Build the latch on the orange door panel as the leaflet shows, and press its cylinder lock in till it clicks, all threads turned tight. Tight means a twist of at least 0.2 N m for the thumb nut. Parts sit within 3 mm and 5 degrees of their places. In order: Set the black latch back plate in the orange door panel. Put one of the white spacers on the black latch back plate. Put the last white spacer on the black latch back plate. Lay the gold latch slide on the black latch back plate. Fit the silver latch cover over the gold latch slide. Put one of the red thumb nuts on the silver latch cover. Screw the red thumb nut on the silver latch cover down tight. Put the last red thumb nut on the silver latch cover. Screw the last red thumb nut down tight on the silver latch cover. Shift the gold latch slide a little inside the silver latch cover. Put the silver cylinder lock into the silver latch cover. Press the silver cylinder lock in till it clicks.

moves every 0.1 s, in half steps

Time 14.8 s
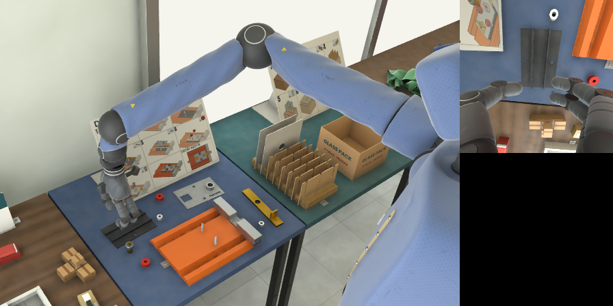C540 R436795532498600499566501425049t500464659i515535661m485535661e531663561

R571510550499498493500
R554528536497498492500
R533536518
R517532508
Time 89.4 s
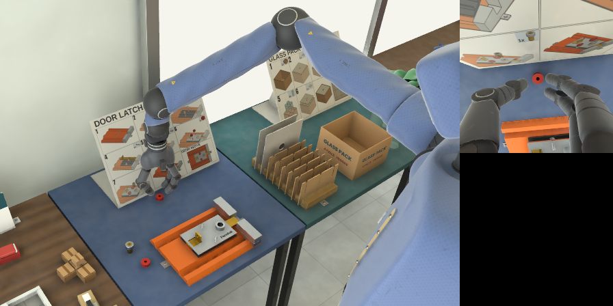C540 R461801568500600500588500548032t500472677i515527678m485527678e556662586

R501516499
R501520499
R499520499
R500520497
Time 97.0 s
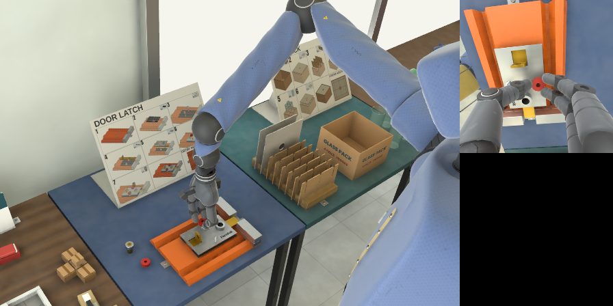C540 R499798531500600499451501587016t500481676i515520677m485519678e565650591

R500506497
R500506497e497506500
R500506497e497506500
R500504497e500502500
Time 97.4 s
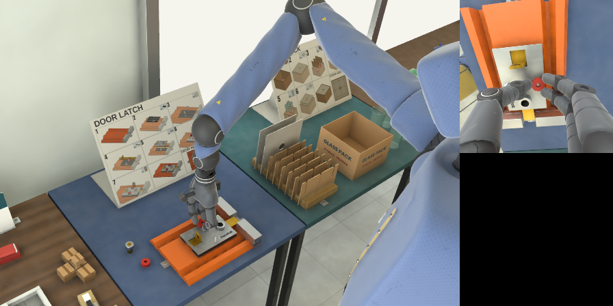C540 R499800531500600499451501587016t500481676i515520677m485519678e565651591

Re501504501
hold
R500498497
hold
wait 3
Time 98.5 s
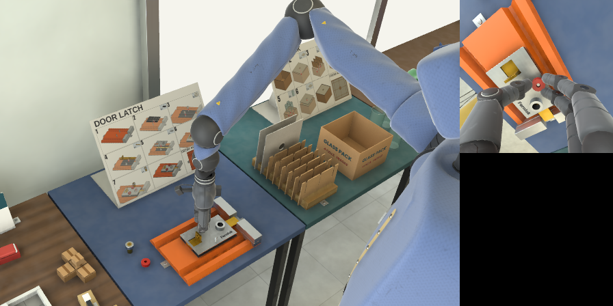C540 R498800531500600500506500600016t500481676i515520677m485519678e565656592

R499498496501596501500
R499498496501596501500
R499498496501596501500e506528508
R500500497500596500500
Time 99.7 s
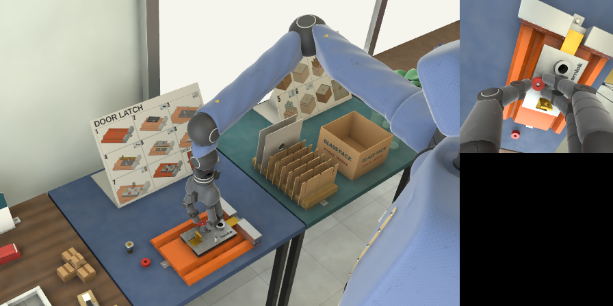C540 R498800533500600500576500435016t500481676i515520677m485519678e571672598

R500498494500562500500
R500498494500524500500
hold
hold
R500498497500500500500
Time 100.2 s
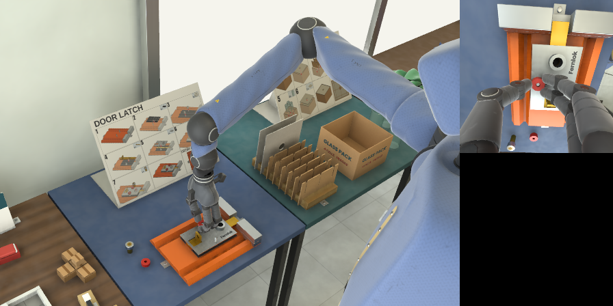C540 R498800533500600500562499421016t500481676i515520677m485518678e571674599

hold
hold
hold
R500498497500500500500
hold
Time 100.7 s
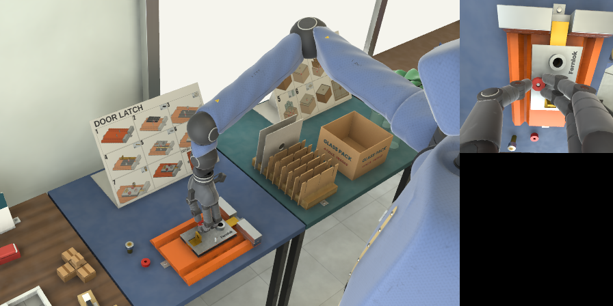C540 R498800533501600499561499421016t500481676i515520677m485519678e572674599

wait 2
Rt500506498i500496499m500495498
R500498494t500502500i500499500m500498500
R500496492501498501500t500499500i500501500m500501500
R499492493t500499500i500502500m500502500
R500486494500498500500
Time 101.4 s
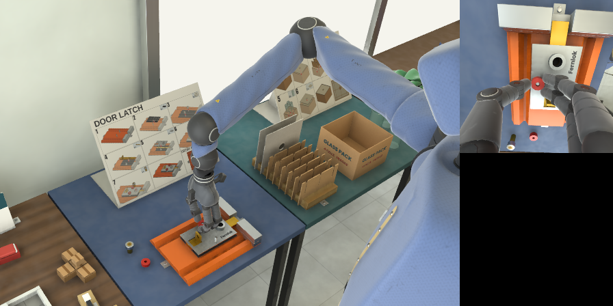C540 R498800532500600500562500421019t500479677i515522678m485520678e571674599

R501480496
R500478497i500499500
R500484497t500498500i500498500
R501492499i500499500
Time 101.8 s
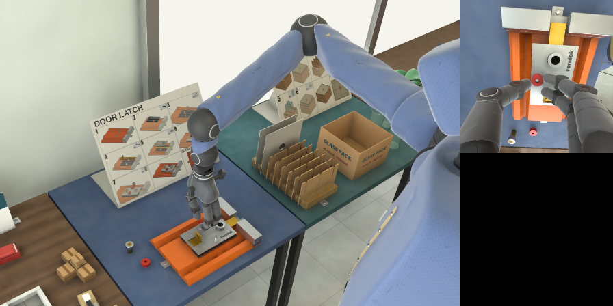C540 R498796532500600500562500422020t500479677i515521677m485521678e572672599

Rm500501500
Ri500501501
R500496497500496500500t500504500i500498501m500497500
R500494497500462500500i500496500m500496500
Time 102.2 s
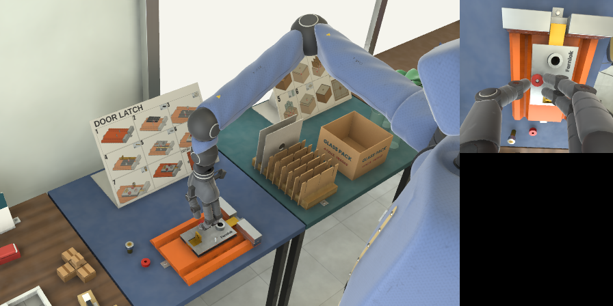C540 R498796532500600499563499422021t500478677i515521678m485521678e572672599

R500492497500424500500t500503499i500498499m500498500e494480494
R501494496501408499500t500502500i500498500m500499500e490476493
R500496494500404500500t500506498i500496499m500497499
R500498494499406499500t500512495i500491497m500491497e494480494
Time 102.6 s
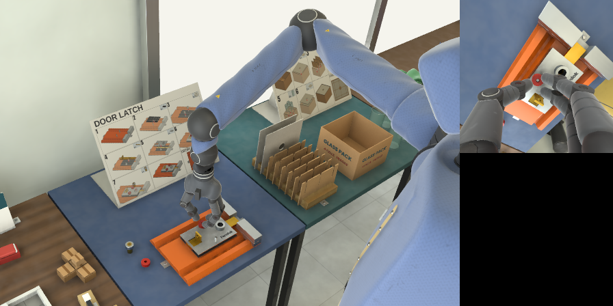C540 R497796532500600500597500477013t500483676i515518678m485518678e570667598

R503498497499404499500t500500501i500500501m500499500
R501496496500404500500t500495502i500502501
R501496496500404500500e493480493
R503498494499402499500
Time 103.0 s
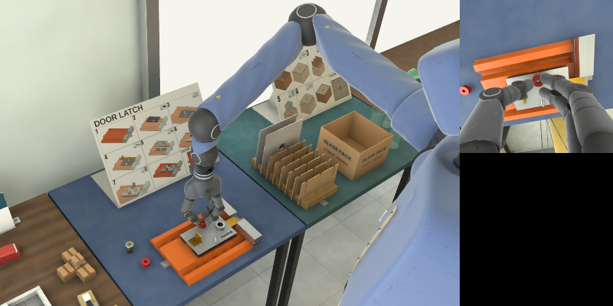C540 R498796532500600500588500548011t500483676i515516678m485516677e569662596

R500496494499404499500e494474492
R501496496500404500500
R503496497500404500500
R503496497500406500500
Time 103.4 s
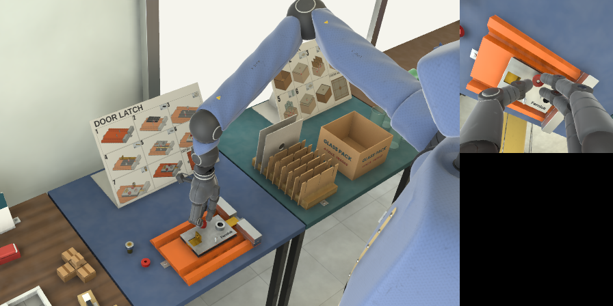C540 R498796531500600501533499594012t500482676i515517678m485517678e567656594

R503498497499404499500e494474492
R504498499499404499500
R501496499500404500500
R503498497500412500500
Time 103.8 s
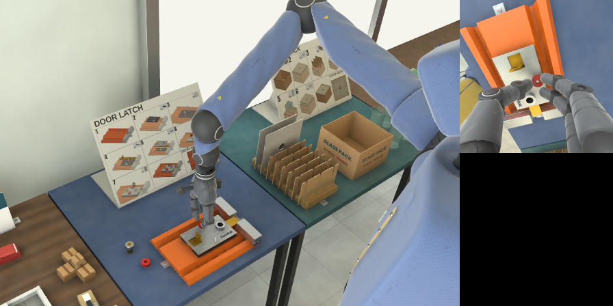C540 R498796531500600500460499592012t500482676i515517678m485517678e566650592

R503496497499438499500
R503498497499464499500
R500502497500484500500
R500506497e494502497
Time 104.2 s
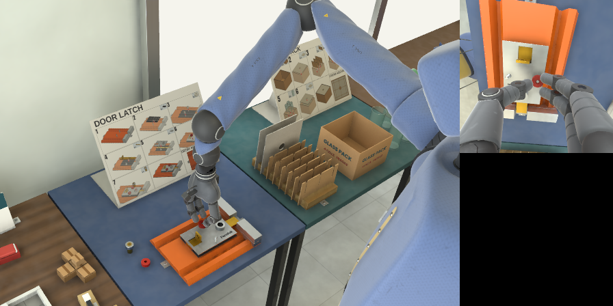C540 R499796531500600500433500574012t500482676i515517678m485517678e565649591

R501510496
R501512499
R501510499
hold
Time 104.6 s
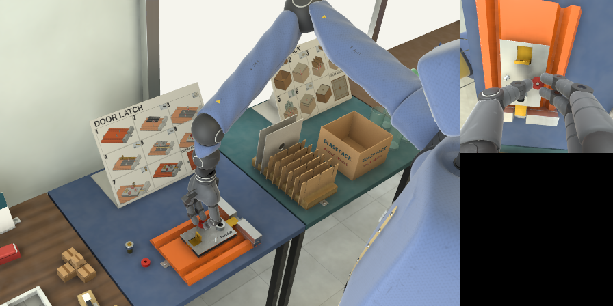C540 R499799531500600500433500574012t500482676i515517678m485516677e564650590

Rm500500501
hold
R500500497
hold
R500500497500510500500
R500500497500544500500
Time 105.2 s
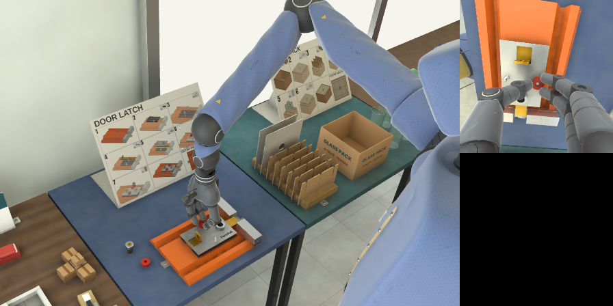C540 R499799531500600500435500576012t500482676i515517678m485516678e564650590

R499502496501578501500m500501500
R499502496501592501500
R499502496501596501500e506532511
R497502497501596501500t500500501
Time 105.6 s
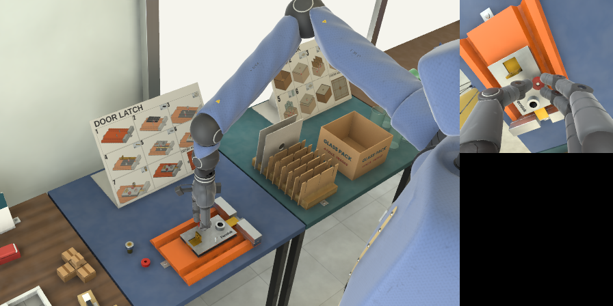C540 R498799531500600500493500600013t500482676i515517678m485518678e565655593

R500502497500596500500
R500500497500596500500m500498501e510530513
R500502497501596501500
R500502497501596501500i500500501
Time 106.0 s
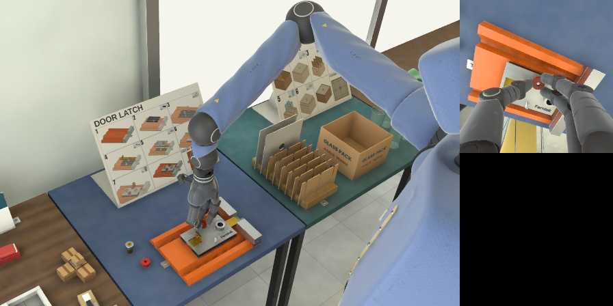C540 R498799531500600500561500579014t500482677i515517678m485519679e567661595

R500502497501596501500e510530510
R500502497501596501500t500500499m500497499
R500502497501598501500m500497499
R500502497500598500500m500497499e509530508
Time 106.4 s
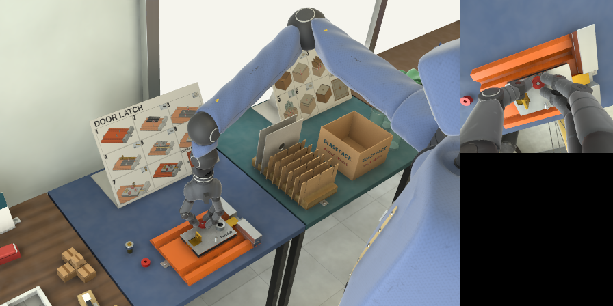C540 R498799532500600500598500518014t500481677i515517678m485518679e569667597

R501502499500596500500m500497499
R501502499501596501500t500501500
R501500499501596501500e511526508
R501502499501596501500
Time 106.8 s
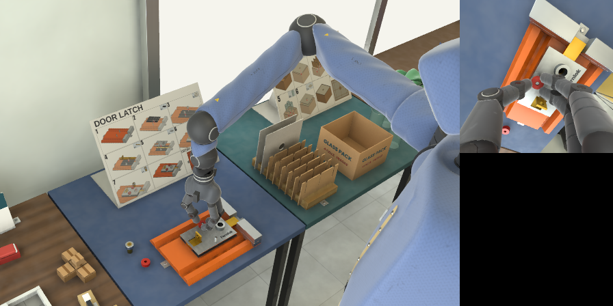C540 R498799532501600500586499448013t500480677i515516678m485516678e571672598

R500502497501594501500t500502499i500501500
R501500496501596501500
R501500496501596501500t500502499e510526507
R503502497501596501500
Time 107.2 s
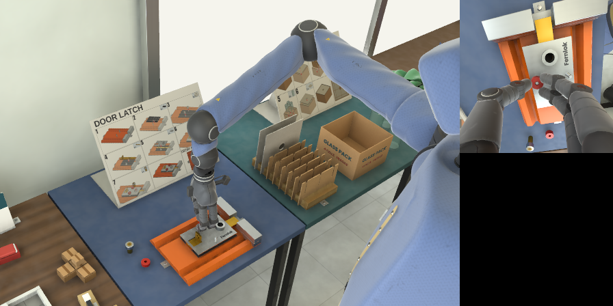C540 R498799533500600500531500405013t500480677i515516678m485516678e573677600

R501500496501596501500t500503500m500499500
R503500494501596501500i500502501m500500499
R503500494500596500500t500504499m500501500e507520504
R503502494500598500500
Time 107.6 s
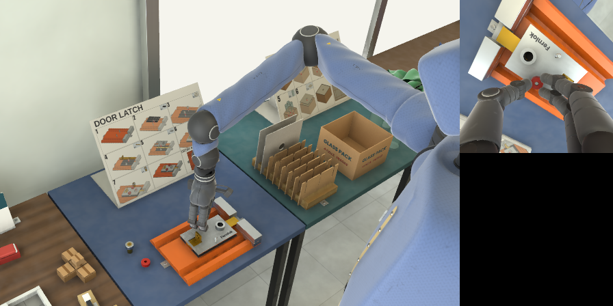C540 R498799533500600500460500409014t500480677i515517678m485516677e574682601

R503500494501596501500t500505498i500502500e511522506
R501500493501596501500
R501502493501596501500t500505499i500501500e504520501
R501502493500596503500i500499500
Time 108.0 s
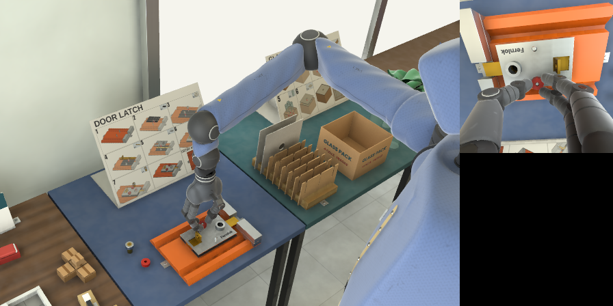C540 R499799532500600500409500459014t500481677i515518678m485517678e575685601

R500500492499594501500
R500500492500596500500e504518501
R497500492501592501500t500504499
R497496492501560501500e500502500
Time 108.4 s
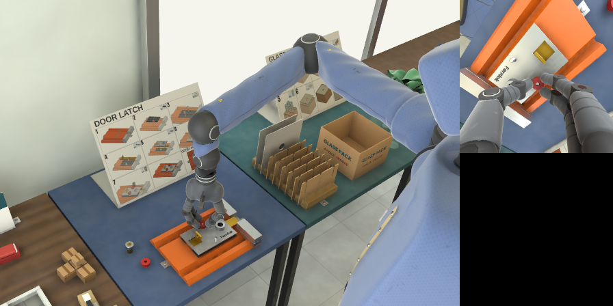C540 R499799532500600500404500527013t500482677i515517678m485517678e576689601

R500488494e503486503
R499484496m500499500e499472501
R500482497t500501499e503472503
Rt500497500e501480501
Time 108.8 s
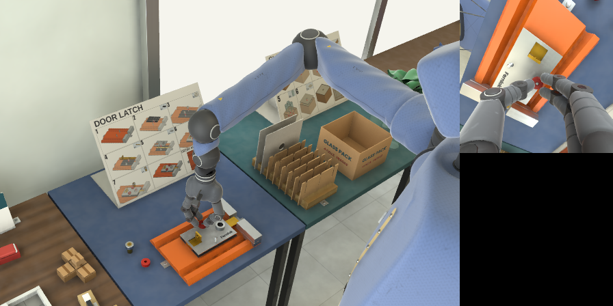C540 R499797531500600500407500536009t500485676i515517678m485517678e575684601

R501492499
Rt500497501
hold
R500498497500496500500
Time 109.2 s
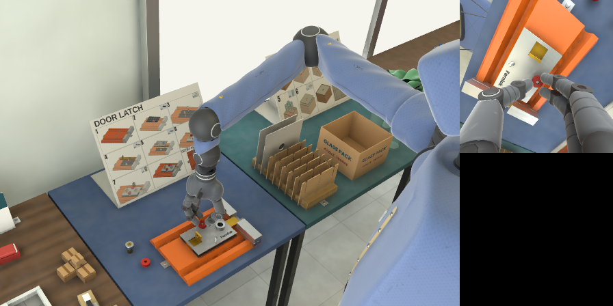C540 R499796532500600500407500536012t500482676i515517678m485517678e575682601

R500498497500466500500
R501496499499430499500
R501496499499410499500
R501498499500408500500e499482501
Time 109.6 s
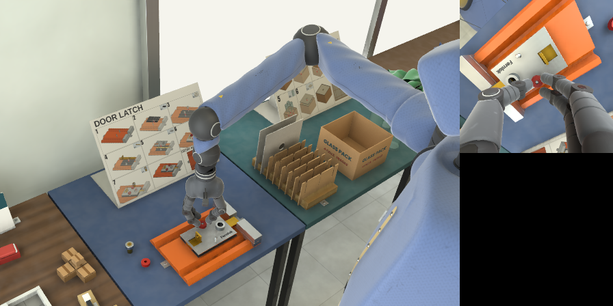C540 R499796532500600500400500493013t500482677i515517678m485517678e575681601

R500498500500406500500
R500496500500408500500
R500498500499408499500e497484497
R500498500499408499500
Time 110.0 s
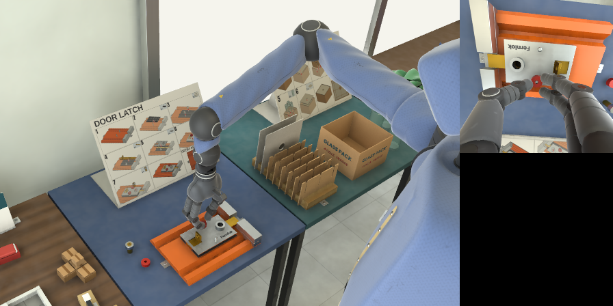C540 R499796532500600499429499429013t500482677i515517678m485517678e574676600

R499496499500406500500e496482496
R499498499500408500500
R499496499500408500500e493480496
R499494499500406500500
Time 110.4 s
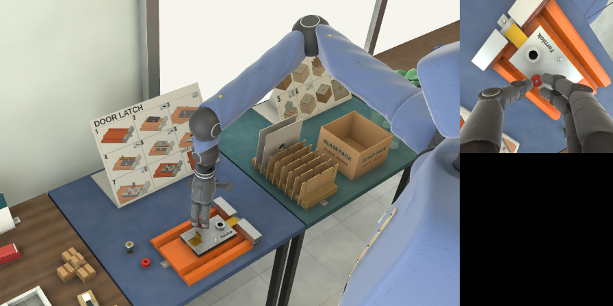C540 R498796532500600499493499400013t500482677i515517678m485517678e573672600

R499498496500404500500
R500502497499404499500e493484493
R497496497499404499500
R499496496500402500500
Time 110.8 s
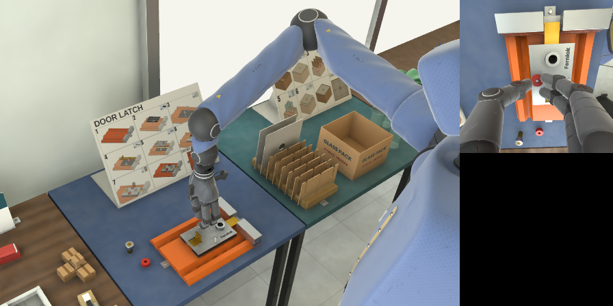C540 R498796532501600499561499421013t500482677i515517678m485517678e571667598

R499496496500402500500e493476493
R500498497500404500500
R499496496500404500500
R500496494499404499500e490476490
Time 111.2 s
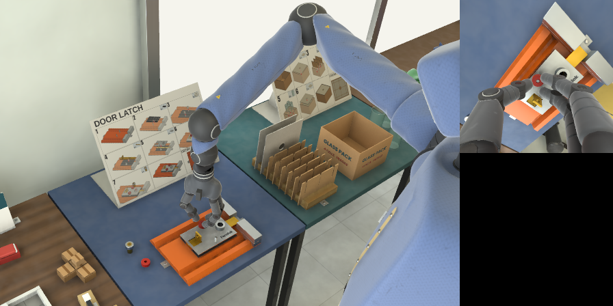C540 R497796532500600500599500484013t500482677i515517678m485517678e569662596

R501496496499404499500
R501498496500402500500
R503498494500404500500e491480492
R501496496500402500500
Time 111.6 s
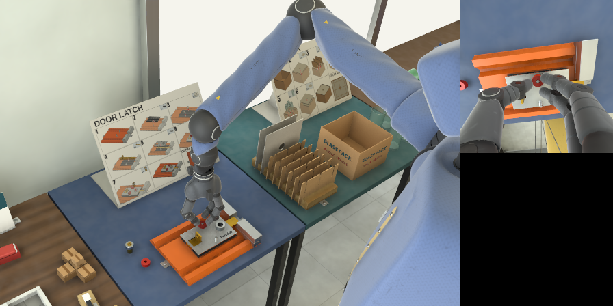C540 R498796531500600500584500555013t500482677i515517678m485517678e566656594

R501496496500402500500e493474490
R504498496499404499500
R503496497499404499500
R503498497500404500500e494474489
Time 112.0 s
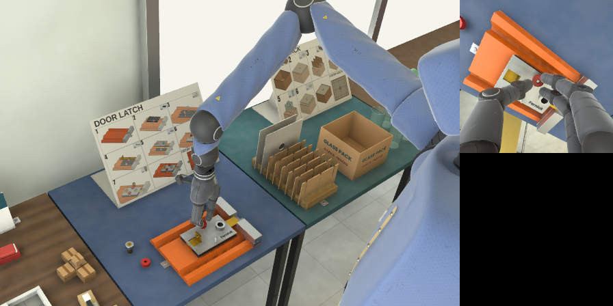C540 R498796531500600500525500597013t500482677i515517678m485517678e565650591

R504498499500404500500
R503496497499402499500
R503496497499402499500e493474487
R501496499500422500500
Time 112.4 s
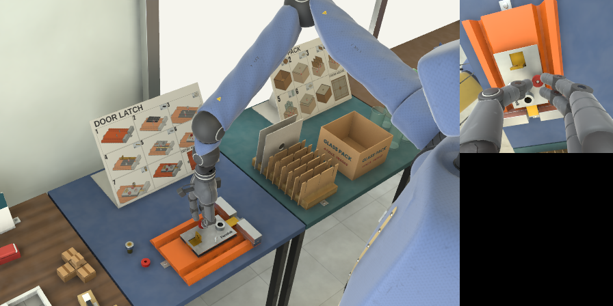C540 R499796531500600500452500588013t500482677i515517678m485517678e563643588

R500496497500452500500
R501500499500478500500
R501504499500492500500
R500510497
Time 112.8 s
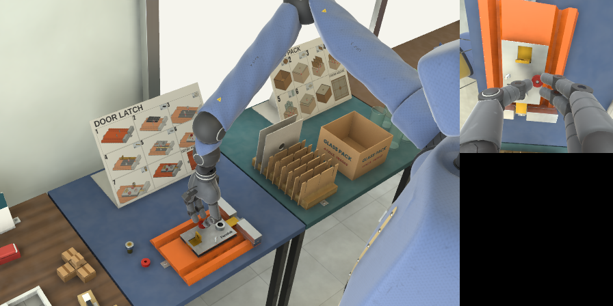C540 R499797531500600500433500574013t500482677i515517678m485517678e562642587

R500514497
R501512496
R501506496
hold
